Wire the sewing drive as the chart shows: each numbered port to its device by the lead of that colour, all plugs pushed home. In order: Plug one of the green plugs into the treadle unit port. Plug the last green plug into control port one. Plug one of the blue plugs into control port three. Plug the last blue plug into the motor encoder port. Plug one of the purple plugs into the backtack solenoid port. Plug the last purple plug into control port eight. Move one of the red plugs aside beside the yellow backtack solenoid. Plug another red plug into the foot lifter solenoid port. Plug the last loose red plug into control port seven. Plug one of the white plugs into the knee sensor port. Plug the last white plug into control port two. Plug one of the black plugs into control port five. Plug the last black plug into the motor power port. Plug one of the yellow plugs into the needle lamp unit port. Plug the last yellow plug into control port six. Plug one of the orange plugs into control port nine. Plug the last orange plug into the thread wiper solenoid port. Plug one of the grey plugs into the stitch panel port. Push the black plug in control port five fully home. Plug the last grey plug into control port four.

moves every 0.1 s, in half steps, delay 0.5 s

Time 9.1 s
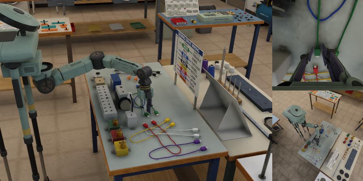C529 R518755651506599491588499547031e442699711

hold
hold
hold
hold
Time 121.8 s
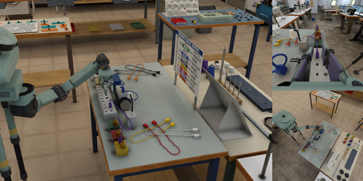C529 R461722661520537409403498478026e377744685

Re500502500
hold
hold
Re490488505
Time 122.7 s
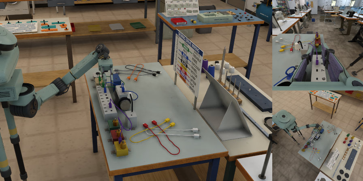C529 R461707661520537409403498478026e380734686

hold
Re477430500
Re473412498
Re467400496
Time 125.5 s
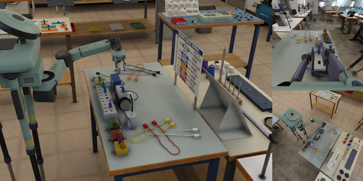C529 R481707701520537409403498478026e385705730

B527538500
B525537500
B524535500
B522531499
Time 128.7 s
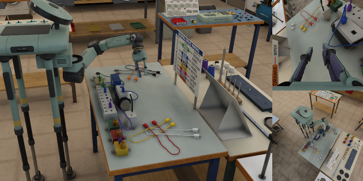C529 R513719702515574434410537522031e431706785

R505518404525526490500e576452423
R505518402526528493500e586474415
R505518402525526494500e590492405
R505520402525526494500e588506397
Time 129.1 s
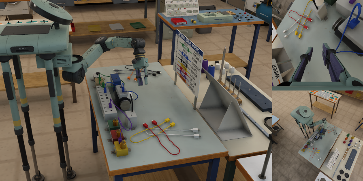C529 R513723680512585448420539545031e446695776

R505520404524528496500e580512390
R505520402524528496500e567500381
R505520402523528498500e552488375
R504518399524530499500e542490368
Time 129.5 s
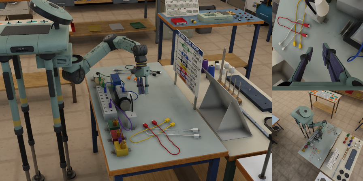C529 R514728659509593463434533567031e464686759

R505516409523536498500e530496375
R503510446515562495500e517506423
R501504479507592493500e510516473
R500500500503606492500e507520500
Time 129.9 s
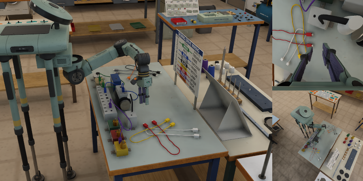C529 R515732638506598479450521584031e481687734

R499500502503608492500
R502500501504610493500e506522501
R502502501505610492500e503506499
R500500500505610492500e500500500
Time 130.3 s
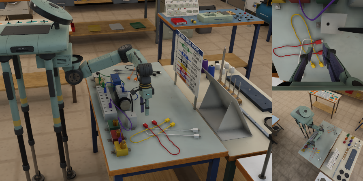C529 R516735619504600494480507598031e488687709

R500500500505608492500
R500500500504608493500e506518499
R500500500504610493500
R500500500505610492500e504516498
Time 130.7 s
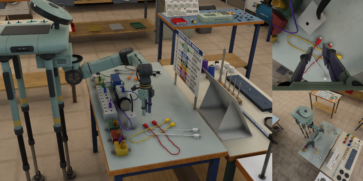C529 R516735619504600493557504582031e489691709

R500500500505608492500
R500500500504610493500e504512498
R500500500504612493500
R500500500505608492500e503514499
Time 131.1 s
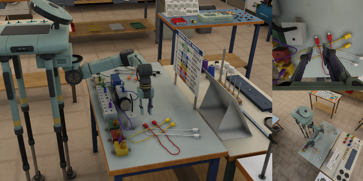C529 R516736619504600493599497515031e490693709

R500500500505608492500e502510497
R500500500505610492500
R500500500504610493500e503510495
R500502500504610493500e498492503
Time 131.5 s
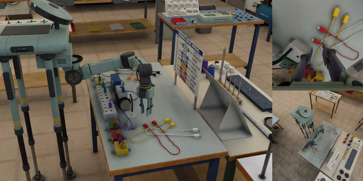C529 R516735619504600493578493437031e491697708

R500500500505608492500e495480504
R500498500505610492500e497488501
R500502500504600493500
R500520500502566497500
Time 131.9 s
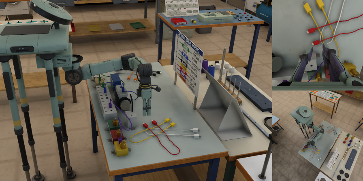C529 R516735619504600493507493401031e492700708

R500540500
R500548500e503520507
R500546500500500500500
R500526500
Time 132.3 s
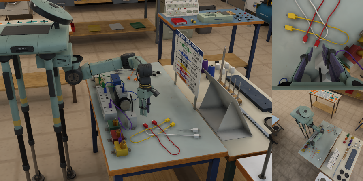C529 R516735619504600493433498426031e491698708

hold
hold
hold
hold
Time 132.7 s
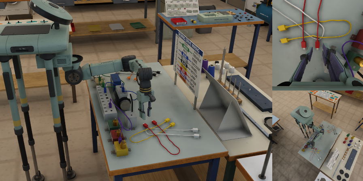C529 R516742619504600493414500449031e492703709

R500526500502500501500
R499548502
R502550501502500501500
R502538501
R500524500e500504504
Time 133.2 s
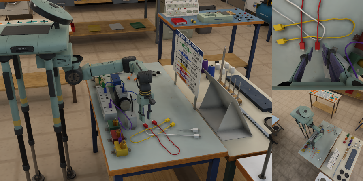C529 R516746619504600493414500449031e492704709

R500516500e500502504
hold
hold
hold
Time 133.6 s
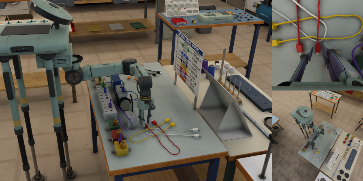C529 R516754619503600494414500449031e493709709

R500500500500500500481
hold
hold
hold
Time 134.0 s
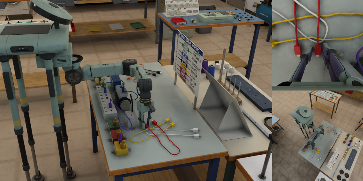C529 R516757619503600494414500449031e493710710

hold
hold
hold
R500500500500500500490
hold
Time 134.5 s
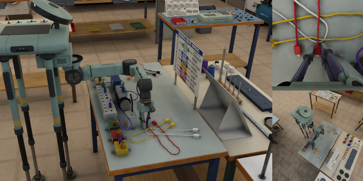C529 R516757619503600494414500449019e493710710

hold
hold
hold
R498476499500498500500
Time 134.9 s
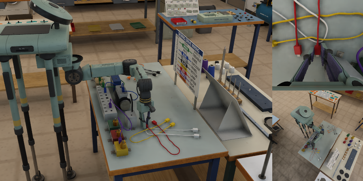C529 R516757619503600494414500449018e493710710

R496454495500494500500
R492450483500482500500
R488464474502470501500
R487474468500464500500e498472468
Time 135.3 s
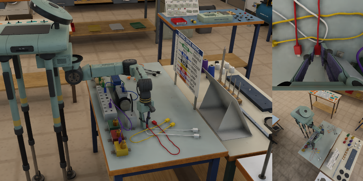C529 R516757619503600494414500449018e493710710

R486478470501464498500
R484480469500462500500
R485484467500464500500
R488486467500464500500
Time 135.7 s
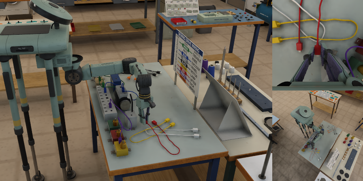C529 R514749617504600495420500441018e493707708

R488488467498462499500
R487492468498462499500e497486467
R487496468500464500500e495484471
R488498467500464500500
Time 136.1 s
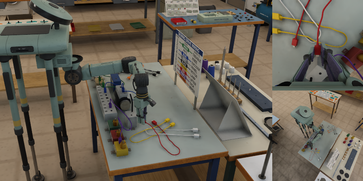C529 R511744610505600496439500421018e492702701

R491498466500462500500
R492500467498462499500
R495500466498464499500
R496500465500464500500
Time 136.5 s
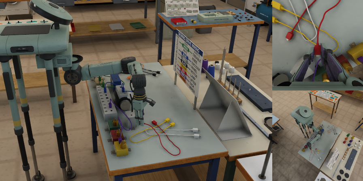C529 R508742603506600498463500407018e492699693

R499500464500464500500e490492459
R501502465500464500500e489492460
R502500466498462499500e489494460
R502504466498462499500e489498460
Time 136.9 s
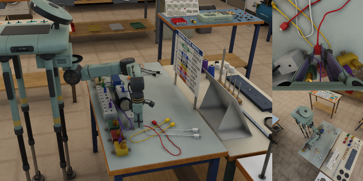C529 R506742596506600499491500400018e491697685

R502506463498462499500
R501510465500464500500
R501512465500464500500
R501514465498462499500
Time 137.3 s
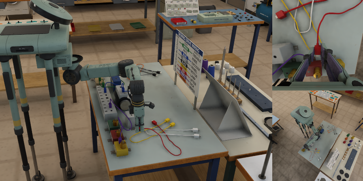C529 R506742588506600501519500402018e488696676

R501518465498464499500
R501526468500466500500
R501534472500470500500e487512468
R501544484e497514486
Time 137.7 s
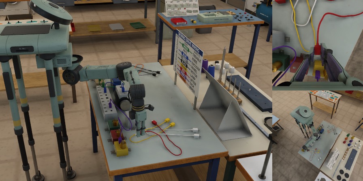C529 R506744581505600503545500411018e486697668

R499548494498494499500
R500536500
R502518501
hold
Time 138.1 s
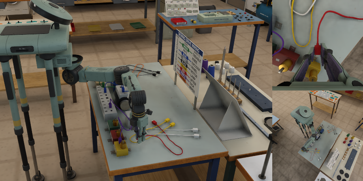C529 R506748573504600504567500426018e482700659

hold
hold
R500500500502500501513
hold
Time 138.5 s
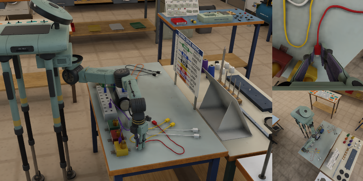C529 R506757572505600504571499430018e482703657

hold
hold
hold
hold
hold
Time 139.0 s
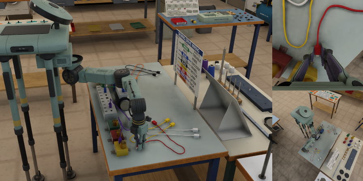C529 R506757572504600504571500430020e482704657

hold
R498460499
R498422499
R498404499e482452491
R498406499e478452486
R498408499500498500500e476454482
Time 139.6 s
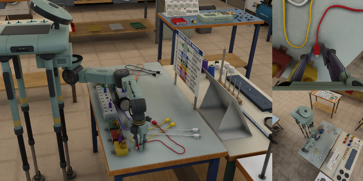C529 R506757572504600504571500430031e482704657

R499414502500492500500
R499442502501482498500
R500472500499472497500
R501494498498468499500
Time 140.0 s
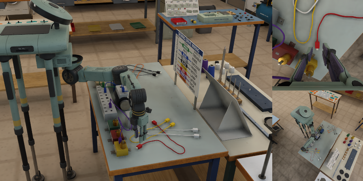C529 R506741572504600504571500430031e480697656

R501500498498470499500
R500500500500482500500
R500500500500494500500
hold
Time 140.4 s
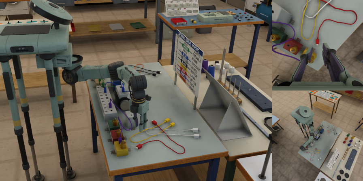C529 R506726572504600504578499437031e475689652

hold
hold
B498497500
B496493500
